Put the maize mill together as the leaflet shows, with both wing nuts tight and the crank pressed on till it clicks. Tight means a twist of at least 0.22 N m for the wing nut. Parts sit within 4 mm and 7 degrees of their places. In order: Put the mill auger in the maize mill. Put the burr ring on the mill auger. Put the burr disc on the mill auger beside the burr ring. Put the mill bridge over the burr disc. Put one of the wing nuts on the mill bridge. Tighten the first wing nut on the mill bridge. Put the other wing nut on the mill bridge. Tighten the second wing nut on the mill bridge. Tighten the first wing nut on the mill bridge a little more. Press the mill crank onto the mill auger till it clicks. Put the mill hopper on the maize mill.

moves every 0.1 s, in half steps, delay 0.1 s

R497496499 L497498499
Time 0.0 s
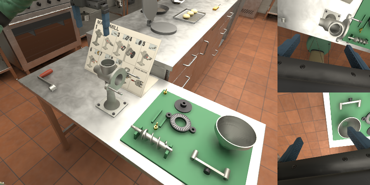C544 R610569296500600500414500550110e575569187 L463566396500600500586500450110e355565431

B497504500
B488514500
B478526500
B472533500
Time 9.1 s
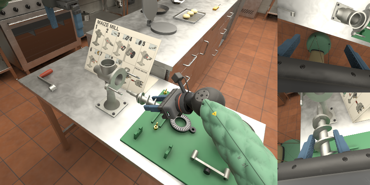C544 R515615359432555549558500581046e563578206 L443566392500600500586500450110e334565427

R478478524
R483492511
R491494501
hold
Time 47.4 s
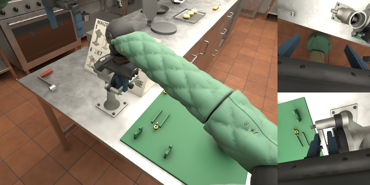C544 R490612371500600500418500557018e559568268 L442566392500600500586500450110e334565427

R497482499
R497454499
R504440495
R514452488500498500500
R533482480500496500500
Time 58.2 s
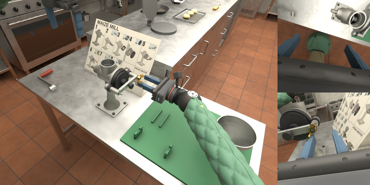C544 R508615391418500558558500582041e566605233 L442566392500600500586500450110e334565427

R494450494
R501450504
R507458514
R514478524e501494533
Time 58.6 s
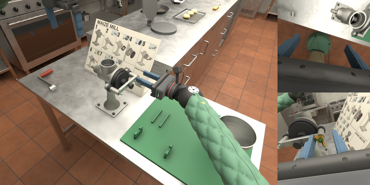C544 R507606389418500558558500582042e566602232 L442566392500600500586500450110e334565427

R518496531e500500536
R518512527e499510534
R512528521e498520533
R504540509e498522526
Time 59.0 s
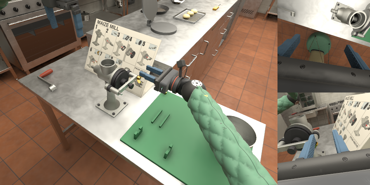C544 R511605395418500557557500582042e566601237 L442566392500600500586500450110e334565427

R498542501
R489540488
R483526478
R478508471
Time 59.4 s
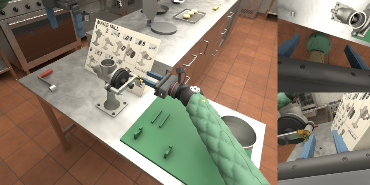C544 R511614395418500557557500582042e566605237 L443566392500600500586500450110e335565427

R474494469
R478476474
R486458483
R494448494e501480509
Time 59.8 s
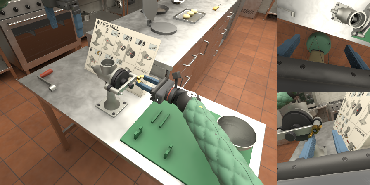C544 R507614390418500558558500582042e566605232 L442566392500600500586500450110e334565427

R499448503
R507460514
R514478524
R517494529
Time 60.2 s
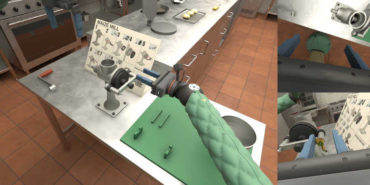C544 R507605390418500558558500582042e567601233 L442566392500600500586500450110e334565427

R519508528
R512526521
R504538509
R497542499
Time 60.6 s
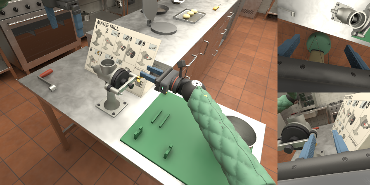C544 R511607396418500557557500582042e566602238 L443566392500600500586500450110e334565427

R491544489e499516506
R483528478
R478510471
R475490471
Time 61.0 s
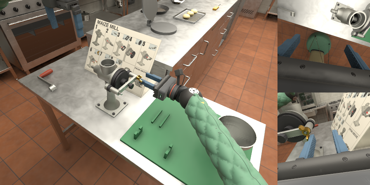C544 R510615394418500558558500582042e566605237 L443566392500600500586500450110e335565427

R477482472
R483482482
hold
hold
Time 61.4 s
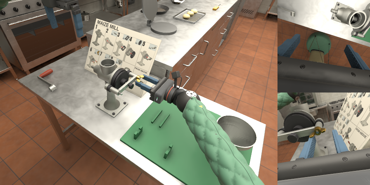C544 R506613389418500558558500582042e566604232 L442566392500600500586500450110e334565427

hold
R496476498
R497456499
R502448506
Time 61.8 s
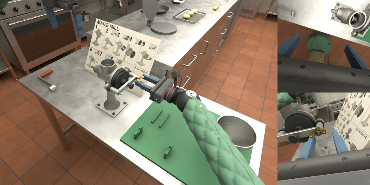C544 R506613389418500558558500582042e566604232 L442566392500600500586500450110e334565427

R506458513
R513476523
R519490528e500496539
R518510527
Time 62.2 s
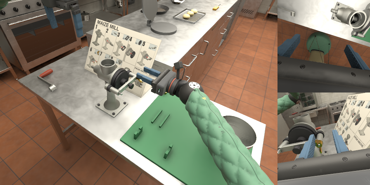C544 R508604392418500557557500582043e566602234 L442566392500600500586500450110e334565427

R513524523
R505540511
R499544503
R491540489
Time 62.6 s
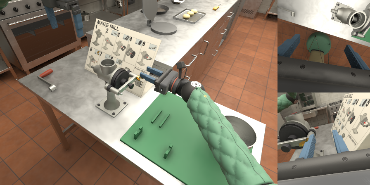C544 R511608396418500557557500582042e566603239 L443566392500600500586500450110e334565427

R484528480
R478510471
R474498469
R478480474
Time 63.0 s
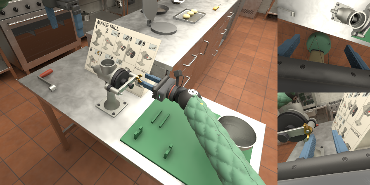C544 R509615394418500558558500582041e566606235 L443566392500600500586500450110e334565427

R483464482e501486494
R491458489e501482502
R494464494
R491486494
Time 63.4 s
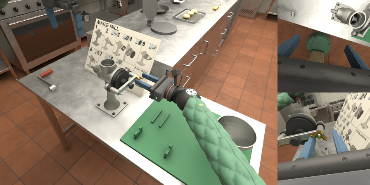C544 R506610389418500558558500582042e566603232 L442566392500600500586500450110e334565427

R488504489
hold
hold
hold
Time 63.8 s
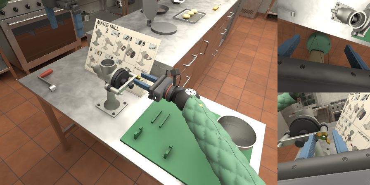C544 R505610388418500558558500582042e566603231 L443566392500600500586500450110e334565427

hold
R496498498
R496498498
R496498498
R496498498
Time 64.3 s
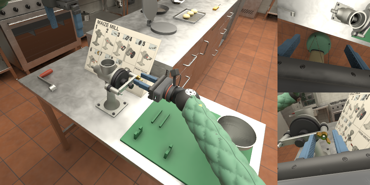C544 R504610388418500558558500582042e566603231 L442566392500600500586500450110e334565427

hold
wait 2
R519498485501498497500
R538502474501496494500
R538508482504488485500
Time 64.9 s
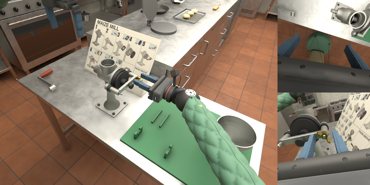C544 R506610387418500557557500582042e566603230 L442566392500600500586500450110e334565427

R522514500506482477500
R512518514507478471500
R511518517506476469500e501486562
R510518515506476469500e500482568
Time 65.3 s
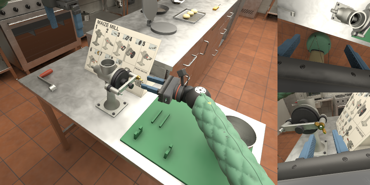C544 R512613386413510548547489587042e566602233 L442566392500600500586500450110e334565427

R511518512508476468500
R512518511508478468500
R513518513506478469500
R514518514506476469500
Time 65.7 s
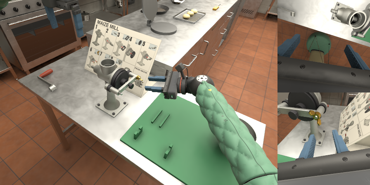C544 R515618389410528534527476593042e566598243 L443566392500600500586500450110e334565427

R513520515508476468500
R514520514508476468500
R516518513506478469500
R514518514506478469500e489480563
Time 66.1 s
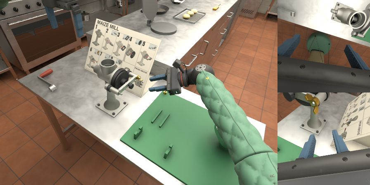C544 R519623392414546521505467594042e565594253 L442566392500600500586500450110e334565427

R516518513508476468484e489482558
R514518514508476468500e487482557
R517518515508476468500
R518518517508476468500
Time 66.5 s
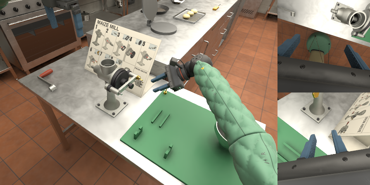C544 R523627395423563510482464591027e564590262 L442566392500600500586500450110e334565427

R520518515506478469500
R517518515507478471500
R518516517509476470500
R518518517508476468500
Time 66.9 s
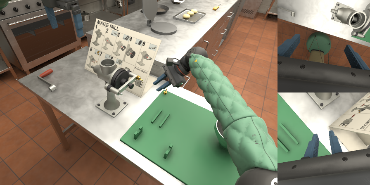C544 R527632398437577502460465585026e561586270 L442566392500600500586500450110e334565427

R520518515508478468500
R521516517508478468500e484482544
R521514517508478468500
R519514518508476468500
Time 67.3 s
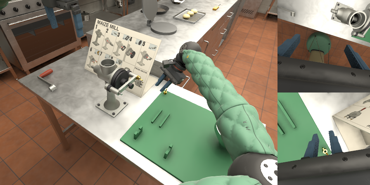C544 R532636402455589497439472574026e559582276 L442566392500600500586500450110e334565427

R519516518506476469500
R522516519506478469500
R522514519508478468500
R521514520508476468500
